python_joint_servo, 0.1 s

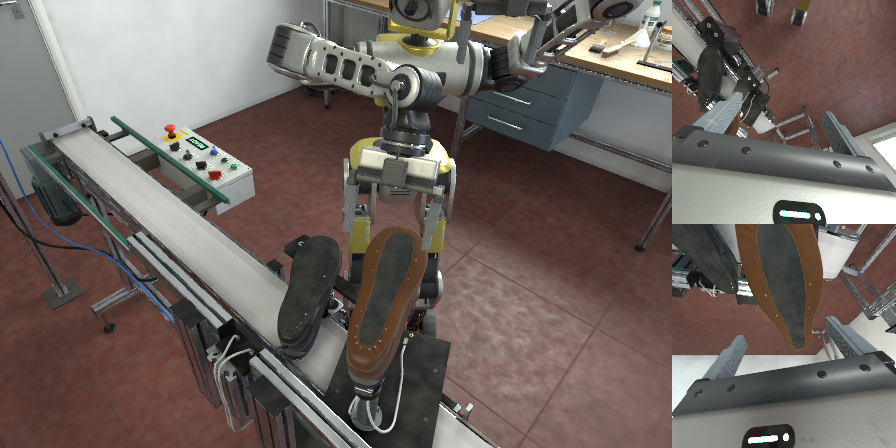R joints 119 14 -110 60 97 -82 63, 623 -129 386, 42 -15 -89, 34 94 0, 110. L joints 141 21 -91 79 136 -114 67, 343 77 549, 0 0 -100, 0 100 0, 110. Torso joints 460. Camera 1134 -218 842, -76 2 -65, 2 100 1
right.servo_j([2.071, 0.245, -1.919, 1.044, 1.684, -1.423, 1.099])
right.gripper.move(0.110)
left.servo_j([2.458, 0.365, -1.593, 1.372, 2.372, -1.983, 1.175])
left.gripper.move(0.110)
torso.move(0.460)

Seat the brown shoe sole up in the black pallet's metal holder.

right.servo_j([2.111, 0.310, -1.907, 1.199, 1.682, -1.444, 1.184])
left.servo_j([2.458, 0.365, -1.593, 1.371, 2.371, -1.984, 1.173])
